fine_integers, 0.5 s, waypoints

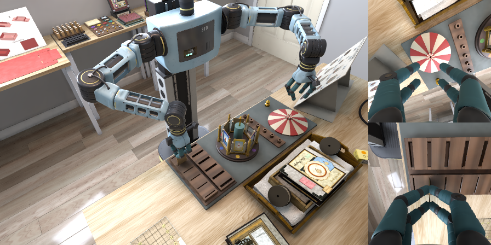R 404 -293 104, 0 0 -100, 100 5 0, 0, tips 19 -5 129, 19 4 129, -19 4 129, -19 -5 130. L 495 269 188, 0 0 -100, -40 -92 0, 36, tips 19 26 131, 19 -26 131, -19 -26 131, -19 26 131. Base. Camera 932 -556 870, -62 34 -71, 54 84 -7
40371,-29323,10408,-21689,-22699,-4,0,1872,-500,12943,1857,414,12939,-1857,414,12936,-1857,-482,12952,49516,26924,18779,-30761,6350,-27,3616,1858,2620,13101,1857,-2615,13121,-1857,-2644,13082,-1857,2580,13098,0,0,0

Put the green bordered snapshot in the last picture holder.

40374,-29333,10222,-21683,-22697,12,2260,1872,-1900,13143,1857,1910,13097,-1857,1914,13136,-1857,-1914,13087,49529,26919,18780,-30768,6352,-24,3573,1858,2634,13102,1857,-2562,13114,-1857,-2652,13076,-1857,2590,13092,-3,6,0
